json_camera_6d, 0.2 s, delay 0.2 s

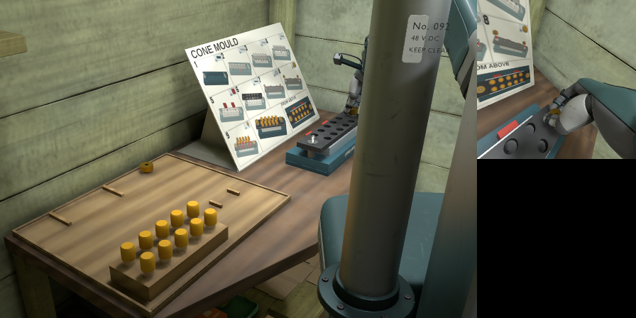R 296 -134 1257, -21 84 50, 29 -43 85, 14, tips 23 35 123, 22 61 125, 3 66 124. Base. Camera 515, 1 -90 -44
{"arm": {"position": [0.296, -0.134, 1.257], "rotation": [-0.933, -0.323, 0.157, 0.293, -0.431, 0.853], "gripper": 0.014, "thumb": [0.023, 0.035, 0.123], "index": [0.022, 0.061, 0.125], "middle": [0.003, 0.066, 0.124]}, "base": [0.000, 0.000, 0.000]}

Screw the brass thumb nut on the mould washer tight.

{"arm": {"position": [0.298, -0.135, 1.255], "rotation": [-0.993, -0.101, 0.056, 0.096, -0.451, 0.887], "gripper": 0.027, "thumb": [0.022, 0.025, 0.123], "index": [0.022, 0.070, 0.125], "middle": [0.003, 0.075, 0.124]}, "base": [0.000, 0.000, 0.000]}
